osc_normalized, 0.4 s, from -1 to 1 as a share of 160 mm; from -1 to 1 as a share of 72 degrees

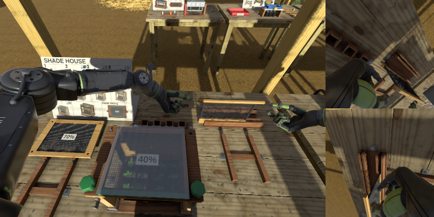R 522 -424 160, 62 77 -10, 0 -12 -99, 16, tips 15 25 124, 15 69 125, 6 44 75, -10 40 66, -21 39 60. L 547 -82 164, -6 -99 -10, -14 -9 99, 17, tips 15 -24 125, 15 -69 126, 6 -43 74, -10 -40 66, -22 -39 60. Base. Head 2 48. Camera 103 0 610, 67 3 -74, 4 -100 0

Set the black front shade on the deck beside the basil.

[0.025, -0.038, -0.034, 0.092, 0.007, -0.071, 0.65, 0.000, 0.000, 0.000, 0.000, 0.000, 0.000, 0.000, 0.000, 0.000, 0.000, 0.000, 0.000, 0.000, 0.000, 0.000, 0.041, -0.060, -0.034, -0.062, 0.093, 0.094, 0.64, 0.000, 0.000, 0.000, 0.000, 0.000, 0.000, 0.000, 0.000, 0.000, 0.000, 0.000, 0.000, 0.000, 0.000, 0.000, 0.000, 0.000, 0.000, 0.000, 0.000]
